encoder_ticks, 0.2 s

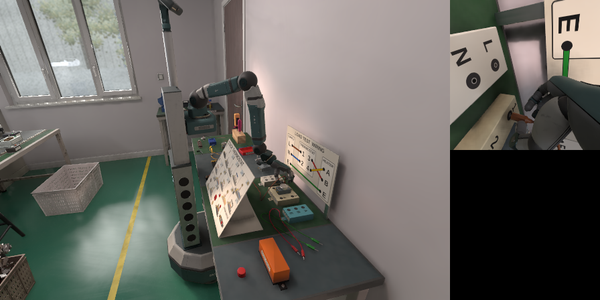R joints 50 65 109 -46 -57, 406 -445 853, -11 -65 -75, 99 -14 -2, 12, tips 18 28 106, 17 66 108, 7 44 75. Torso joints 780. Base. Camera -171 -1275 1491, 26 88 -40, 95 -30 -4
2618,2791,3284,1525,1404,12,18,28,106,17,66,108,7,44,75,780,0,0,2048

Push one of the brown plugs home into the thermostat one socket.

2621,2798,3285,1505,1401,12,17,28,107,18,67,108,6,44,75,780,0,0,2048
